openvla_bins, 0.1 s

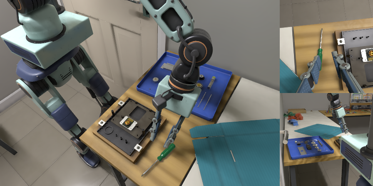R 63 129 549, -19 81 56, -87 -40 28, 32. Base. Camera 585, -6 -65 -75

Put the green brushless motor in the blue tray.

119 122 130 138 108 106 60 128 128 128
